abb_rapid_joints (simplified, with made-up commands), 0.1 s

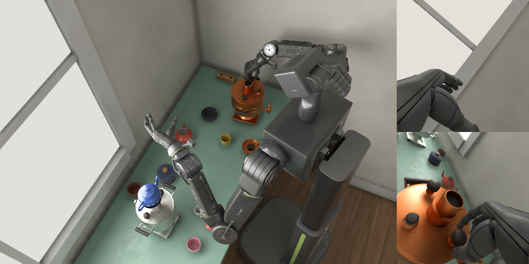R joints 35 59 -50 81 96 -48 -51, 517 -327 233, 1 2 -100, 62 79 2, 18, tips 7 17 104, 18 59 105, 5 37 59, -8 33 53, -18 33 48. L joints 0 29 28 144 46 -46 81, 453 277 639, 68 -73 2, -70 -65 -30, 81, tips 13 10 103, 18 -89 104, 3 -90 105, -11 -90 102, -24 -88 86. Torso joints 922. Base. Camera -231 704 1748, 41 -35 -84, -74 -66 -9
T_ROB_R: MoveAbsJ [34.8,59.2,-50.0,81.4,96.0,-48.2,-50.8], v10, fine, tool0;
T_ROB_R: g_MoveTo 17.8;
T_ROB_R: Set_thumb [6.9,17.5,104.4];
T_ROB_R: Set_index [18.4,58.9,105.4];
T_ROB_R: Set_middle [5.5,36.9,59.3];
T_ROB_R: Set_ring [-8.0,33.0,52.9];
T_ROB_R: Set_little [-18.0,33.5,47.8];
T_ROB_L: MoveAbsJ [-0.2,29.4,28.2,144.1,46.0,-46.3,80.6], v10, fine, tool0;
T_ROB_L: g_MoveTo 80.6;
T_ROB_L: Set_thumb [12.6,10.3,103.3];
T_ROB_L: Set_index [17.7,-89.0,104.3];
T_ROB_L: Set_middle [3.3,-89.5,105.3];
T_ROB_L: Set_ring [-10.6,-90.1,102.1];
T_ROB_L: Set_little [-23.7,-87.9,85.7];
Set_torso [922.4];
Set_base [0.0,0.0,0.0];

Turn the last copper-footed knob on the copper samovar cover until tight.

T_ROB_R: g_MoveTo 7.6;
T_ROB_R: Set_thumb [-3.1,25.5,104.4];
T_ROB_R: Set_index [28.4,51.9,105.4];
T_ROB_R: Set_middle [5.5,36.9,59.4];
T_ROB_R: Set_ring [-8.1,33.0,52.1];
T_ROB_R: Set_little [-17.8,33.5,47.9];
Set_base [-0.1,0.1,0.0];
